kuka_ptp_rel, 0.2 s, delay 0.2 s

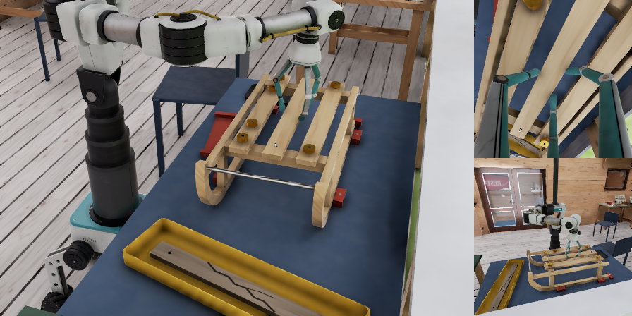R joints 99 27 -92 70 -84 93 -131, 627 -77 183, -6 1 -100, 99 -10 -6, 66, tips 0 -40 203, 36 17 199, -32 20 199. Torso joints 291. Base. Camera 795 -1445 907, -20 82 -54, 97 24 1

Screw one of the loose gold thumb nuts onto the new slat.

PTP_REL {A1 0.84, A2 7.32, A3 -0.08, A4 9.36, A5 0.27, A6 0.14, A7 -4.89}
GRIP(81.2)
SET_thumb({thumb_x 0.0, thumb_y -3.5, thumb_z -3.1})
SET_index({index_x 4.6, index_y 7.0, index_z 0.0})
SET_middle({middle_x -5.8, middle_y 3.4, middle_z 0.0})
